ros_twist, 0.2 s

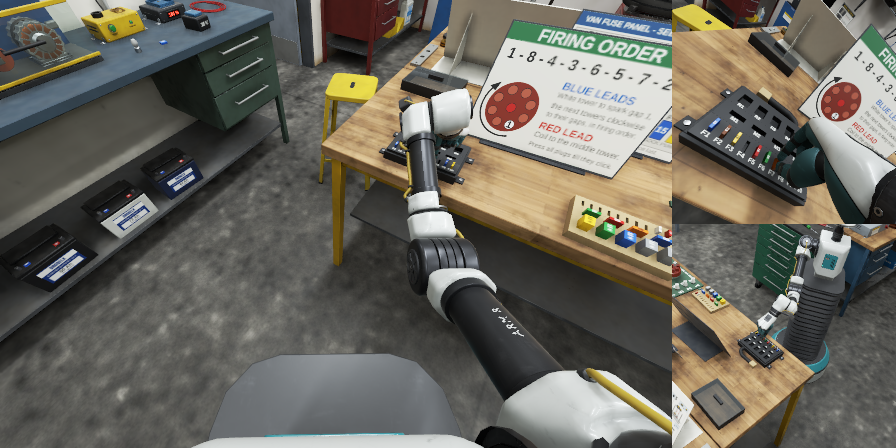R 686 -288 56, 6 -3 -100, 83 -55 7, 0, tips 13 40 124, 16 56 125, 7 45 63, -10 43 56, -22 42 51. Base. Camera 100 -2 531, 59 -1 -81, -1 -100 0

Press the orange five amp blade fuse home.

twist: {linear: {x: 0.012, y: -0.003, z: 0.041}, angular: {x: 0.00, y: 0.00, z: 0.00}}
gripper: {position: 0.000}
thumb: {thumb_x: -0.003, thumb_y: -0.065, thumb_z: 0.020}
index: {index_x: -0.006, index_y: 0.060, index_z: 0.020}
middle: {middle_x: 0.000, middle_y: 0.001, middle_z: 0.012}
ring: {ring_x: 0.002, ring_y: -0.003, ring_z: 0.015}
little: {little_x: 0.000, little_y: 0.000, little_z: 0.000}
cmd_vel: {linear: {x: 0.000, y: 0.000}, angular: {z: 0.00}}
